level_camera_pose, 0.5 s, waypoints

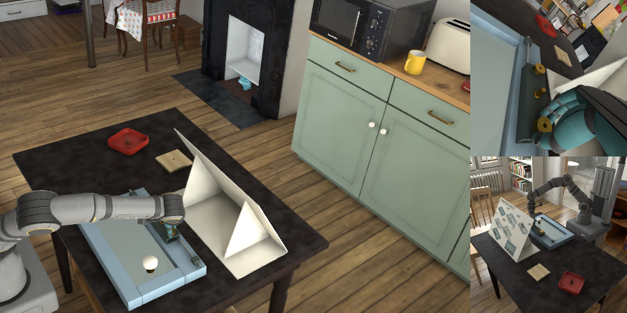R -109 1038 1030, 0 100 0, 1 0 100, 21, tips 13 24 105, 20 57 105, 5 59 105. Base. Camera 1851, 5 59 81, 100 -8 0
R473760508500600500501500600021t500500500i500500500m500500500 B500500500

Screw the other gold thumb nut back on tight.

R473760508500600500557500582003t502513496i499489498m500491498
